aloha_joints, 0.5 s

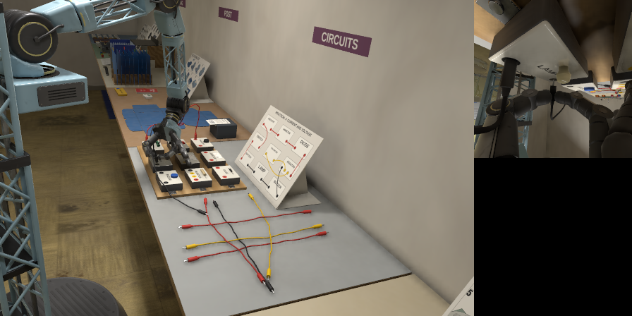R joints 1 70 6 98 -27 66 91, 485 -55 73, -71 -37 -60, 45 -89 2, 4, tips 0 -14 159, 30 126 155, 0 13 161, -30 126 155. Torso joints 706. Base. Camera -431 -1201 712, 72 58 -39, 65 -75 8
[0.014, 1.216, 0.109, 1.717, -0.464, 1.156, 1.588, 0.02, 0.000, -0.014, 0.159, 0.030, 0.126, 0.155, 0.000, 0.013, 0.161, -0.030, 0.126, 0.155, 0.706, 0.000, 0.000, 0.000]

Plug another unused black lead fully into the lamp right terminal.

[0.012, 1.225, 0.108, 1.701, -0.462, 1.160, 1.585, 0.00, 0.000, -0.007, 0.154, 0.030, 0.126, 0.155, 0.000, -0.001, 0.152, -0.030, 0.126, 0.155, 0.706, 0.000, 0.000, 0.000]
